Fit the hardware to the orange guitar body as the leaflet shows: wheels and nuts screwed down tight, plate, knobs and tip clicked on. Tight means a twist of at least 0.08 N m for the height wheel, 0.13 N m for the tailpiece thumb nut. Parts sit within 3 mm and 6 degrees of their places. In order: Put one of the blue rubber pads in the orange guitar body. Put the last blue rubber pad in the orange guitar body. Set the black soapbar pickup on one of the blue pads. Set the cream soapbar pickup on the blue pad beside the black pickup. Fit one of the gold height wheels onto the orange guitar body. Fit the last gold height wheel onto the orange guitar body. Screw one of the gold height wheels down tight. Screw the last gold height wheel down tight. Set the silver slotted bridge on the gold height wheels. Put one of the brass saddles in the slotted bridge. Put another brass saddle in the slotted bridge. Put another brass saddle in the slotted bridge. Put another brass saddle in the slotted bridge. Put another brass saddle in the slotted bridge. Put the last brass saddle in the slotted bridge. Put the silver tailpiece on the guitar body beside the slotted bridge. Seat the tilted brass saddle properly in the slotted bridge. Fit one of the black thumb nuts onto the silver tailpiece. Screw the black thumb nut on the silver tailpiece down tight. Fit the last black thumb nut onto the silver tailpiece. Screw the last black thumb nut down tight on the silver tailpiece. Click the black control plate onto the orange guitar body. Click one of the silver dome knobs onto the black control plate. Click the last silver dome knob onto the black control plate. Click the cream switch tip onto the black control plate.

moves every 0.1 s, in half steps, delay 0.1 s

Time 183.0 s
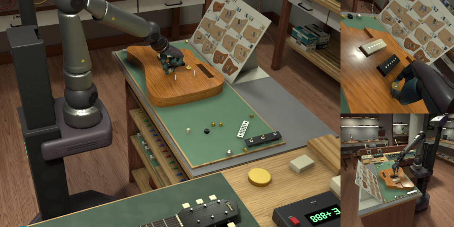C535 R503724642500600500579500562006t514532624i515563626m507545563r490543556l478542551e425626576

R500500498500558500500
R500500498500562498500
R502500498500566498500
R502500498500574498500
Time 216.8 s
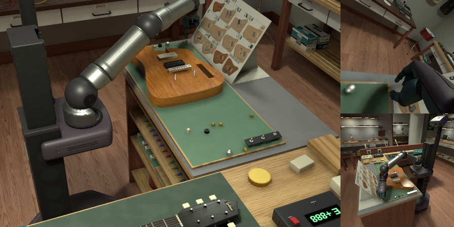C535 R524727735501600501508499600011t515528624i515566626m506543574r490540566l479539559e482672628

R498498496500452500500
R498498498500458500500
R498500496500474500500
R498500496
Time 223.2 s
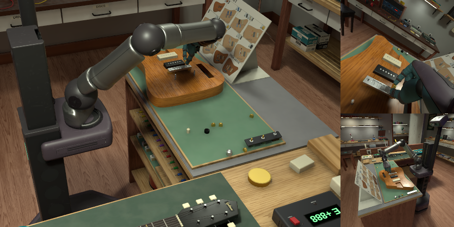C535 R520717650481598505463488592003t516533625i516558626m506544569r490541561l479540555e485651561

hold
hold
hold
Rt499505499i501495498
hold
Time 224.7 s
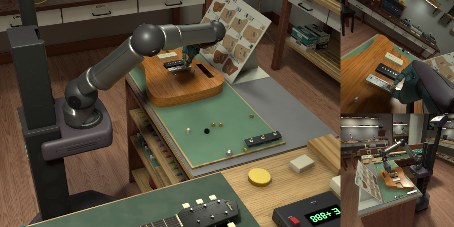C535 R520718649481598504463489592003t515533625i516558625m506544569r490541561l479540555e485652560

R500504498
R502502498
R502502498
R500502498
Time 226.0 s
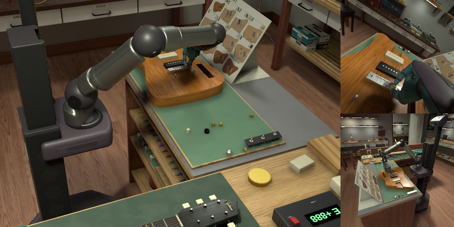C535 R520720649481598505463489592005t515531625i516559626m506544569r490541561l479540555e485652560

Rt500496500m500500502r500500502l500500502
Rt500499500m500499503r500499503
Rm500499503r500499503l500500502
R495488505500504500500m500500502
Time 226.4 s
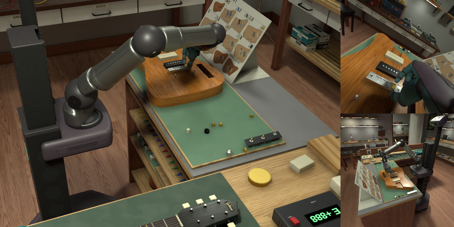C535 R520720649481598505463489592013t515527625i515566626m506543571r491540563l478540557e485652560

R490468515500512500500m500501502r500500502l500500501
R476454539500532498500l501499502
R460452569499556494500
R447466595497580492500l500499501
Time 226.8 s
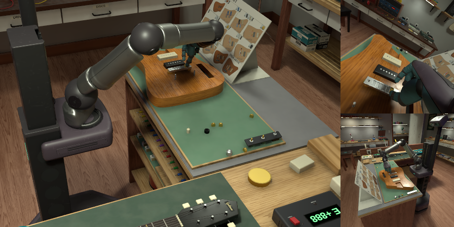C535 R519716652481598506470489595012t515527625i515566626m507543573r491540566l479540558e482649561

R442482608495596493500
R446496601495596493500
R454502584495586495500
R462504569495576495500e404458576
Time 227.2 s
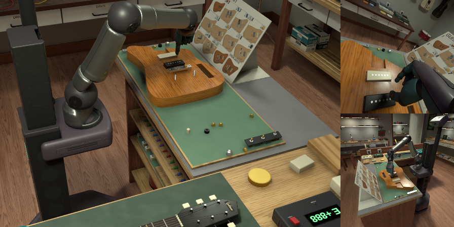C535 R510713668489599510518492598012t515527625i515566626m507544574r491540566l478539559e463635570

R469504558495568495500e424474570
R470504554497562494500e437484566
R472504552498558496500
R472506550498556496500
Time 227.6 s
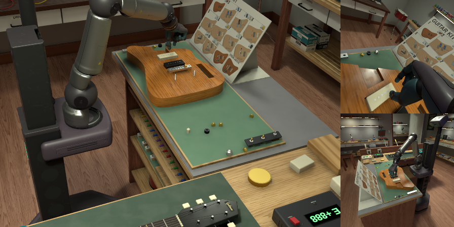C535 R505714679495599510556495582012t515527625i515566626m507544574r491540566l478539559e449629582

R472506552496558497500
R469510558494564497500
R467512564494570499500
R463516575494580499500
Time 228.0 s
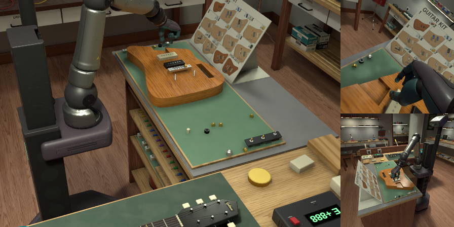C535 R500716688499600508580496559012t515527625i515566626m507544574r491540566l478539559e443629593

R458522588492592499500
R452528602492598499500
R445536611492600501500
R446542601492582501500
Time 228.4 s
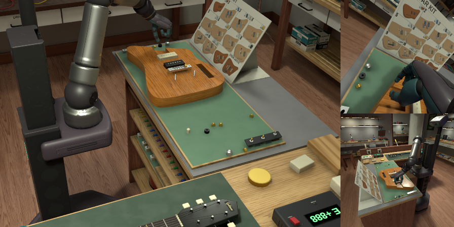C535 R493719703501600504599498513012t515527625i515566626m507544574r491540566l478539559e442636614

R451544580494556503500
R468534550496530502500
R483518524
R495506507500504500500
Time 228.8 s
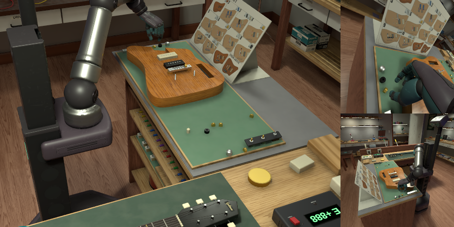C535 R485726718501600500597499475012t515527625i515566626m507544574r491540566l478539559e441652637

hold
hold
R500518498502512500500
R500538496502522500500
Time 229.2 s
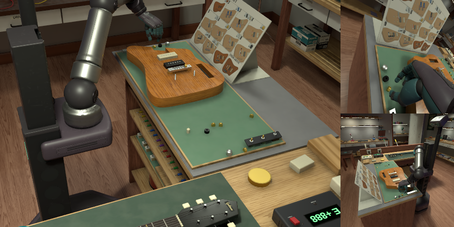C535 R485727719501600500596499473012t515527625i515566626m507544574r491540566l478539559e440654639

R500548496500528500500
R500542496500524500500e509534527
R500526496500516500500
hold
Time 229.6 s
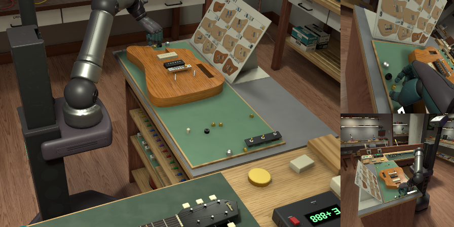C535 R485734719501600500591499459012t515527625i515566626m507544574r491540566l478539559e441659643

hold
hold
R498500496500494500500
R497500494500490500500t499501499
hold
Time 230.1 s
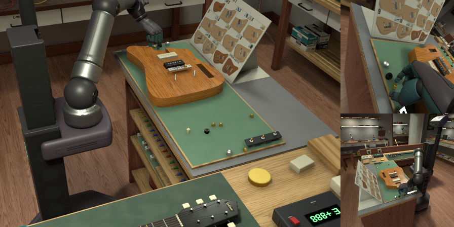C535 R485735719501600500591499458012t516528625i515566626m507544574r491540566l478539559e442660644

R500500496500494498500
hold
hold
Rt500499501
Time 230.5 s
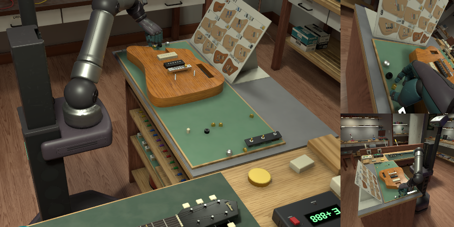C535 R485735718501600500592499462011t515528624i515566626m507544574r491540566l478539559e441658643

hold
Rt500504500i500494500
Rt500505500
Rt501506500i501494500
Rt501506500i501494500
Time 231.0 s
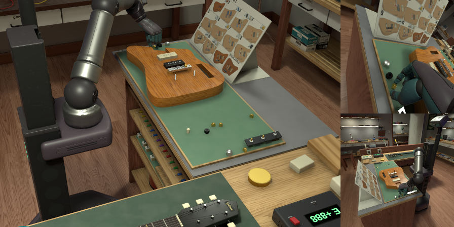C535 R484735718501600500593499462007t514530625i515561626m507544574r491540566l478539559e441658643

Rt501507500i501494500
Rt501508499i501494500
Rt501507498i501496498
Rt501508497i501494497m500500498r499501498l501500498
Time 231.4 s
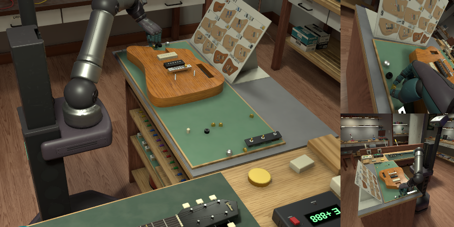C535 R484735718501600500593499462004t515532626i516557627m507544574r491540566l478539559e441658643

Rm500500497r500500497
Ri500495499m500500497r500500497l501500497
Rm500500497r500500497
hold
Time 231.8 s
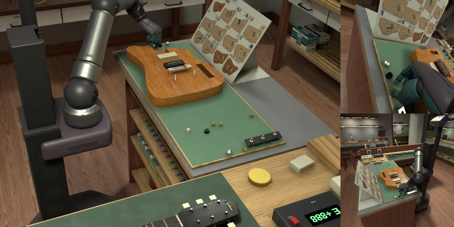C535 R484735718501600500593499462003t515532625i516557626m507544571r490540563l479539557e441658643

Ri501495498m500500498r500501498l500501499
hold
R500498496
R503482490500502500500
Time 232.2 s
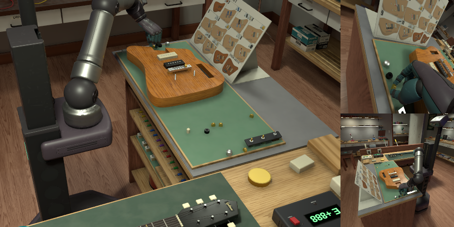C535 R484735718501600500593499462003t515532625i516557626m507544568r490541561l479540555e441658643

R506462479500506500500
R512438452502514498500
R519428423503522496500
R526432394505532491500
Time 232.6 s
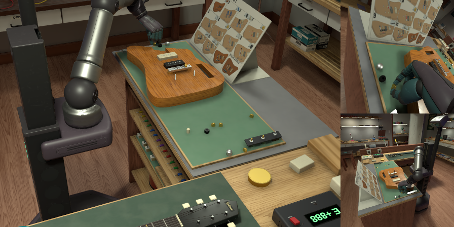C535 R486729714502600500591498458003t515533625i516557626m507544568r490541561l479540555e441655640

R531440373505540491500
R536454363503546490500
R537462357503550490500
R537470357501552488500
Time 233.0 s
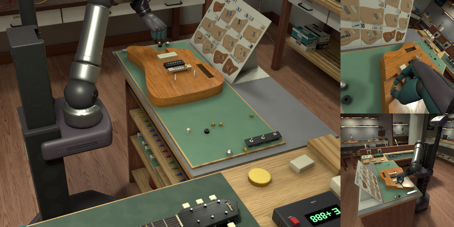C535 R492719694508600502578495438003t515533625i516558626m507544568r490541561l479540555e440644628

R537476355501552488500e499462438
R539482354501550488500
R539486354501548488500
R538492359499544490500
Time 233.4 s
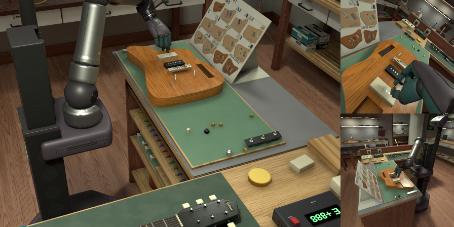C535 R499716669515599500556492418003t515533625i516558626m507544568r490541561l479540555e439637617

R534498367497536492500
R527506390497526494500
R520512415
R512510450500508498500
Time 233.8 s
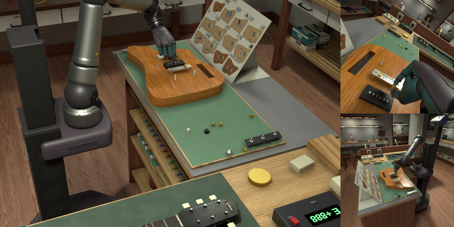C535 R505716648519598496538489408003t515533625i516558626m507544568r490541561l479540555e438633608

R505506475
hold
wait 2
R500504496
R502510496498500500500
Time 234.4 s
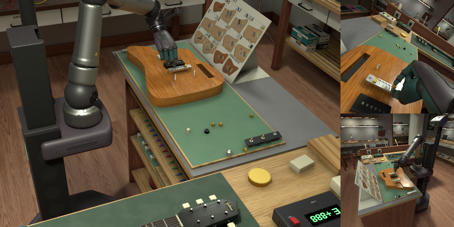C535 R507717644519598496536489407003t515533625i516558626m507544568r490541561l479540555e438632606

R502514496t501506499i501494498
R500512496
R498508498
R496504498
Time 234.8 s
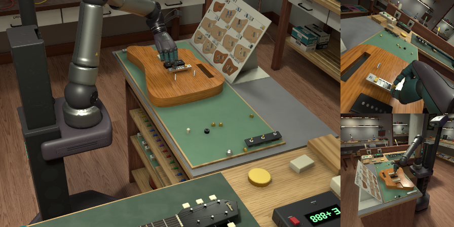C535 R507719644519598495536488408003t515532625i516557626m507544568r490541561l479540555e439632607

R496502498
R496502498
R498502498
R500502498
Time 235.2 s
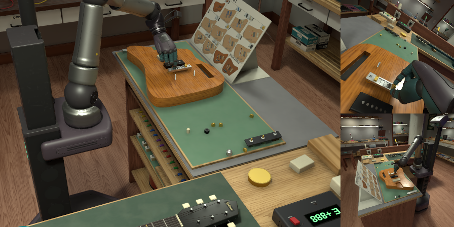C535 R506720644519598495536488408003t515533625i516557626m507544568r490541561l479540555e439632607

hold
R500502498
hold
hold
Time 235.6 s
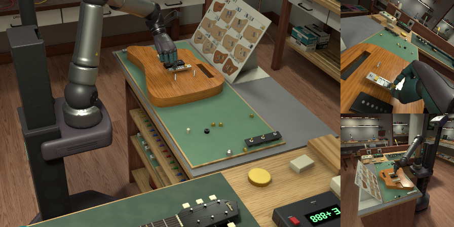C535 R506720644519598495536488408003t515533625i516558626m507544568r490541561l479540555e439632607

Rt500503499i500497499
Rt500499500i500499500
Rt500498500i500502500
Rt500496500i500504500
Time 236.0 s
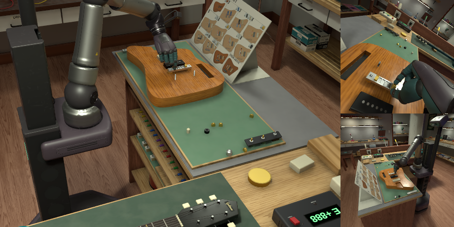C535 R506720644519598495536488408004t515532625i516559626m507544568r490541561l479540555e439632607

Rt500493500i499508500m500500502r500500501l500500501
Rt500495500i499507500m500499503r500500502l500500502
Rt500499500i499504500m500499503r500499503
Rm500500502r500499503l500500502
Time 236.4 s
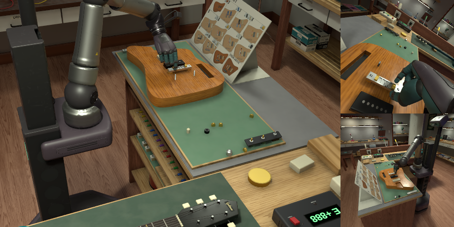C535 R506720644519598495536488408013t515526625i515565626m507544570r491541562l479540556e439633607

R505488491i500499500m500500502l500500502
R514468484502498500500m500500502r500500502
R536454465502494502500
R564452444502488504500l500499501
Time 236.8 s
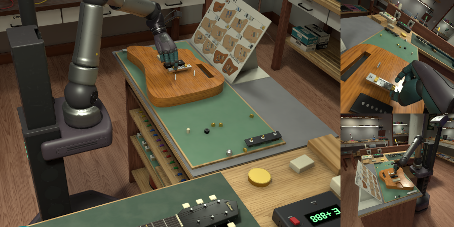C535 R507719643519598495537488408012t515527625i515566626m507543573r491540565l479540559e439632606

R589464423501482506500
R606480409501476508500
R611494402501472508500
R615504398501470510500m499501501
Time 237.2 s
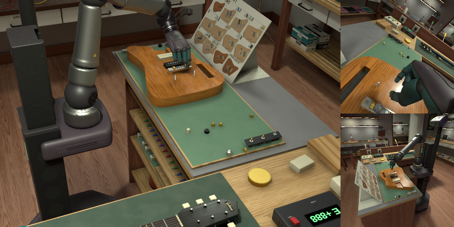C535 R521712633516599497545490411012t515527625i515566626m507543574r491540566l478539560e439630600

R615510398499468510500
R615514398499468510500
R615518400499466508500
R615522400499468508500
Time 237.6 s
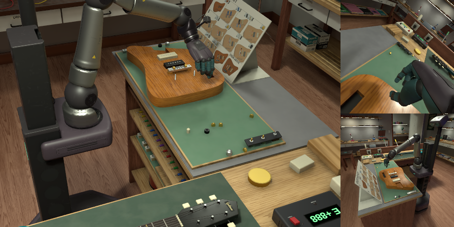C535 R540714616510600499561493421012t515527625i515566626m506544574r491540566l478539560e444630597

R615526402499468508500
R613530402499470508500
R611534404499472506500
R608538409498474504500
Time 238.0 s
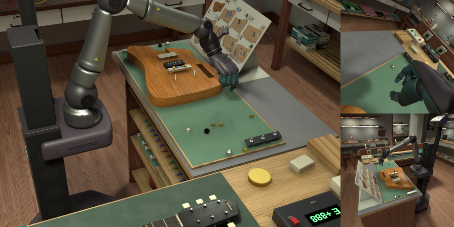C535 R560718600504600500575497434012t515527625i515566626m506544574r491540566l478539560e456634596

R595538418498480504500
R577538434
R551530456500494500500
R525518477
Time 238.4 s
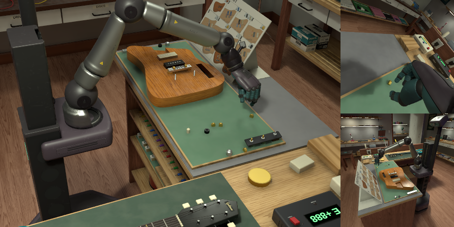C535 R577724586501600499582499443012t515527625i515566626m506544574r491540566l478539560e470640592

R509506491
hold
hold
R498500500
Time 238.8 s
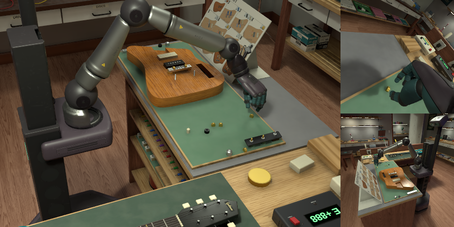C535 R580727583501600499583499444012t515527625i515566626m506544574r491540566l478539560e473642591

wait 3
R498500500
hold
hold
R498518500500504500500e510506499
R498536500500508500500
R498548500500510500500
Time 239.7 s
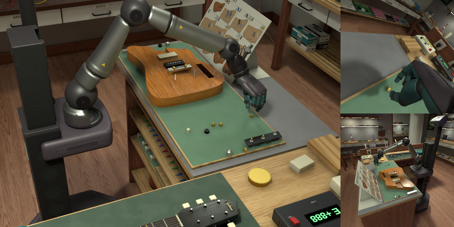C535 R580727584501600499583498444012t515527625i515566626m506544574r491540566l478539560e473642591

R498542500500510500500
R498526498
hold
hold
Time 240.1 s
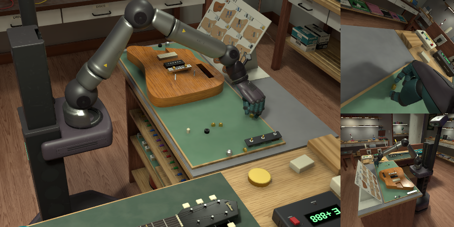C535 R580735584501600499580499440012t515527625i515566626m506544574r491540566l478539560e476644593

hold
Rt500507500i500493500
hold
Rt500508499i501492499
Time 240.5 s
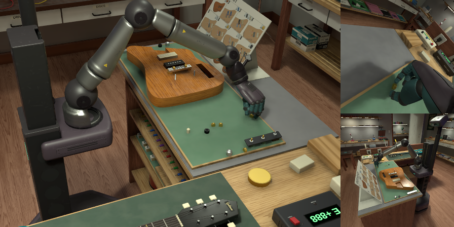C535 R580735584501600499579499439008t515530625i515562626m506544574r491540566l478539560e476644593

Rt500507499i501493499
Rt500504499i500496499
Rt501506498i501494498m500500498r499501498l501500498
Rm500500497r500500497
Rm500500497r500500497l501500497
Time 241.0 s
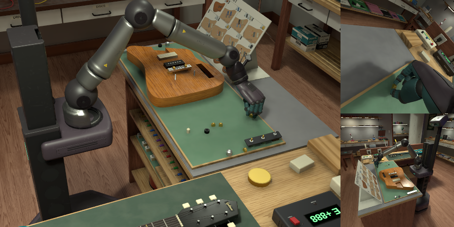C535 R580735584501600499579499439003t515533625i516558626m506544574r490540565l479539559e476644593

Ri501496499m500500497r500500497
hold
Rm500500497r500501499l500501499
hold
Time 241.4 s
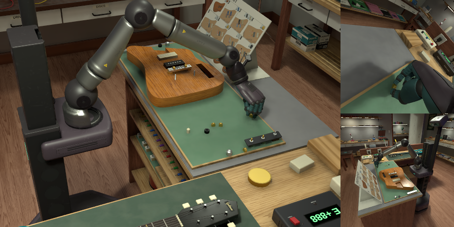C535 R580735584501600499579499439003t515533624i516558626m506544570r490540562l479539556e476644593

hold
R485486510
R469474524502504500500
R445460547502508498500
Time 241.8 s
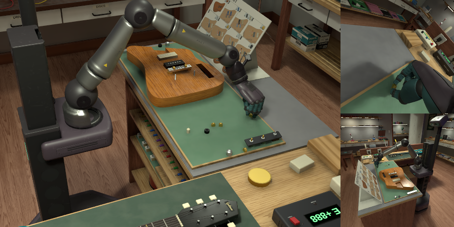C535 R579734584501600499579499439003t515533624i516559626m506544568r490541561l479540556e476644593

R425454563502514496500
R407454582501518494500
R394454589501522492500
R388458594501526492500
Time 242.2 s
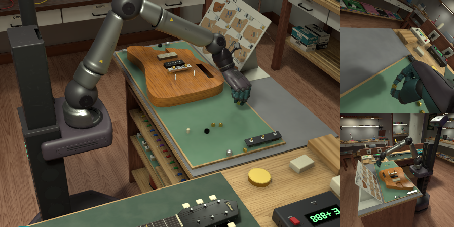C535 R567727596504600500574497433003t515533624i516559626m506544568r490541561l479540556e465638597

R386460594501528490500
R387464596501530490500
R387466596501532490500
R387468596499532492500
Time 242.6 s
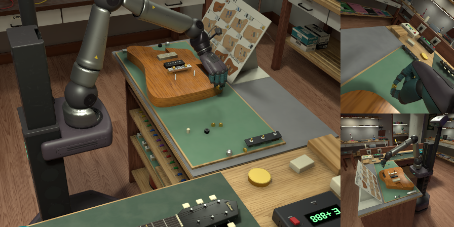C535 R548721612510599500562494422003t515533624i516559626m506544568r490541561l479540556e451633601

R387470596499530492500
R387472598499528492500
R385476598499528492500
R389484596499524492500
